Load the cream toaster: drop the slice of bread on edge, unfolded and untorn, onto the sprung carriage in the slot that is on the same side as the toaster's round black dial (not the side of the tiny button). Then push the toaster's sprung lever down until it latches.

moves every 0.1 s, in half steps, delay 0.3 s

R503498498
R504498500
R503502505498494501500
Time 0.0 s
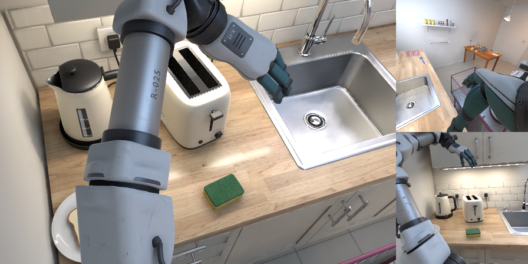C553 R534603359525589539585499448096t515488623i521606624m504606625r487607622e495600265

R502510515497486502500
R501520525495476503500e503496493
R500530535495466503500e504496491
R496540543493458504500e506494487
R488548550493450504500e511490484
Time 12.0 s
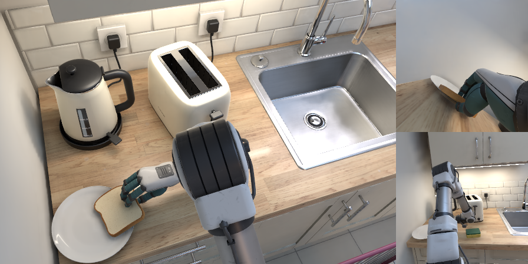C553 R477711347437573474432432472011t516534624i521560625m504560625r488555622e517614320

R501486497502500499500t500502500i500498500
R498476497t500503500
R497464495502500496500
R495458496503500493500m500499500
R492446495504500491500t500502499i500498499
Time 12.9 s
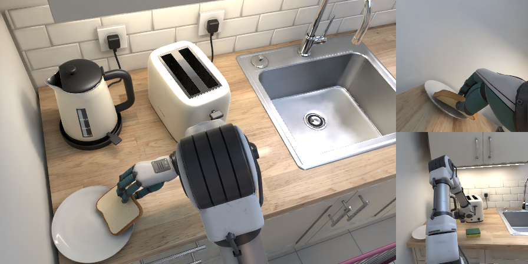C553 R475702346442577476428437471007t516537623i521558625m504559625r488555622e520604309

R489436493508500479500
R492448495507500484500
R495464496504500488500
R498474497505500492500
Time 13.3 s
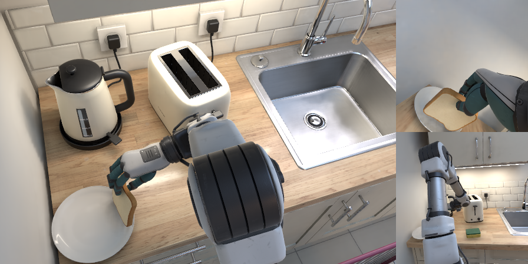C553 R473688345455587482419451467006t516537623i521557625m504559625r488554622e524594293

R501484497502500496500
hold
hold
hold
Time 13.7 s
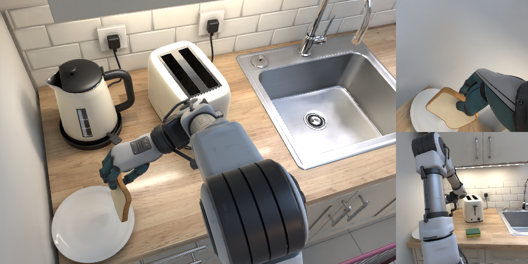C553 R472681344462591485416459466006t516537623i521557625m504559625r488554622e526591288

hold
R502496499
hold
hold
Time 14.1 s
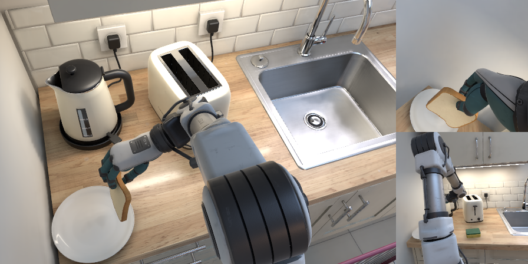C553 R472681344462591485416459466006t516537623i521557625m504559625r488554622e526591288

hold
hold
hold
hold
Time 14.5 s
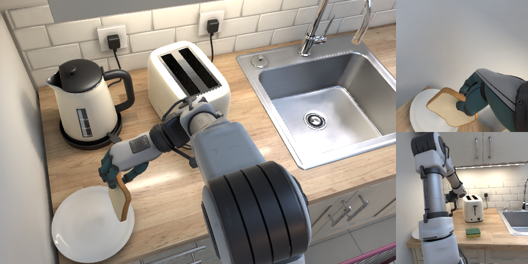C553 R472681344462591485416459466006t516537623i521557625m504559625r488554622e526591288

hold
hold
R509484504507500500500
R513468510514500501500
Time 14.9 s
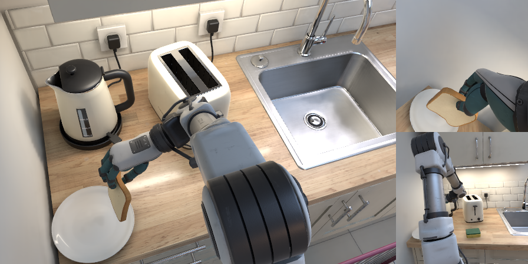C553 R472681344462591485416459466006t516537623i521557625m504559625r488554622e526591288

R520452518522502501500
R525442522525502503500
R531430528531502504500
R533424531535502504500
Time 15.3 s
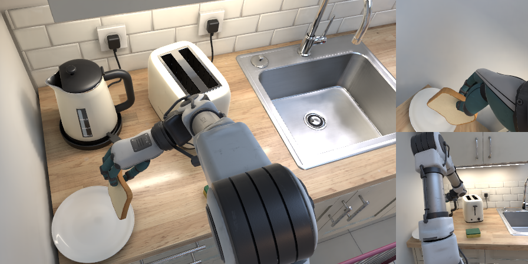C553 R473678346462592491416461463006t516537623i521557625m504559625r488554622e529589285

R532424532537504503500
R534426533538504505500
R536426536538502505500
R540428541535502504500
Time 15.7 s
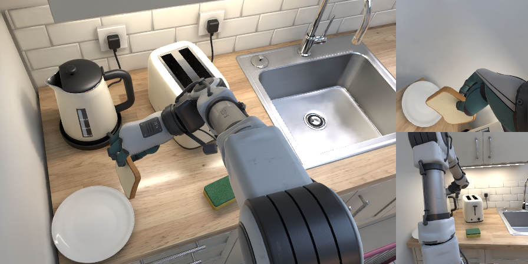C553 R478664353459591512416468456006t516537623i521557625m504559625r488554622e539585276

R545436550535502504500
R554444561535504504500
R560460571533504503500
R564474578530502503500
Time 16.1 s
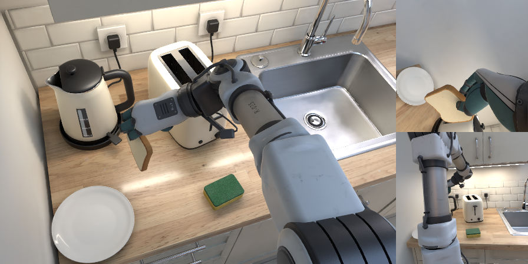C553 R485649362457583536416478451006t516537623i521557625m504559625r488554622e545583271

R566488581525502503500
R566494581521502504500
R567498583520502502500
R565500582520502502500
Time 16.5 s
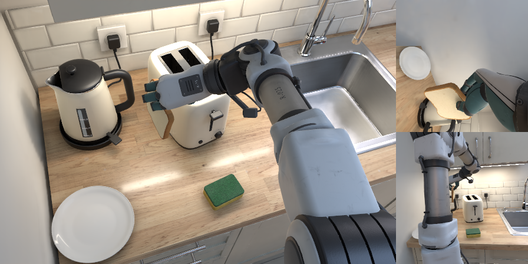C553 R497642378456572554415487448006t516537623i521557625m504559625r488554622e544584277

R566500581520502502500
R569500585520502502500
R560500585520502502500
R548502586518502503500
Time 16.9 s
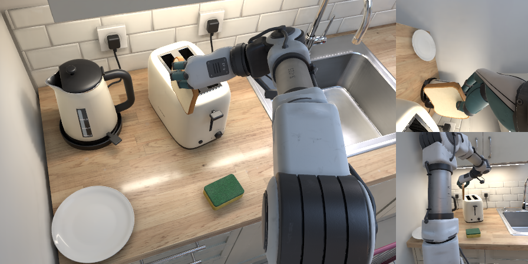C553 R510642396456563564415493448006t516537623i521557625m504559625r488554622e540589290

R524502574515500502500
R507502564511500503500
R492500547507502500500
R490500534
